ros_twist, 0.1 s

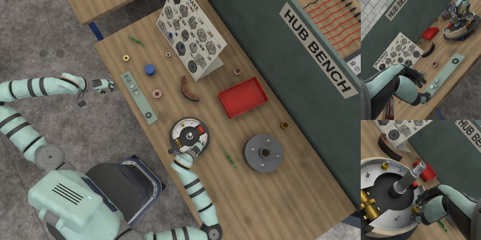R 544 -151 72, 8 -1 -100, 99 -7 8, 21, tips 12 23 105, 20 57 106, 6 56 105. L 438 331 192, 0 0 -100, -94 34 0, 21, tips 13 -23 104, 21 -56 105, 5 -57 105. Base. Camera 429 -155 1235, 13 13 -98, 69 -72 0

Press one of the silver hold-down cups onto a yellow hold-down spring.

right_twist: {linear: {x: -0.005, y: -0.009, z: 0.116}, angular: {x: 0.00, y: 0.00, z: 0.00}}
right_gripper: {position: 0.021}
right_thumb: {thumb_x: 0.000, thumb_y: 0.000, thumb_z: 0.000}
right_index: {index_x: 0.000, index_y: 0.000, index_z: 0.000}
right_middle: {middle_x: 0.000, middle_y: 0.000, middle_z: 0.000}
left_twist: {linear: {x: 0.072, y: 0.000, z: -0.096}, angular: {x: 0.01, y: 0.01, z: 0.19}}
left_gripper: {position: 0.027}
left_thumb: {thumb_x: 0.002, thumb_y: 0.048, thumb_z: 0.000}
left_index: {index_x: -0.010, index_y: -0.043, index_z: -0.001}
left_middle: {middle_x: 0.001, middle_y: -0.047, middle_z: 0.000}
cmd_vel: {linear: {x: 0.000, y: 0.000}, angular: {z: 0.00}}
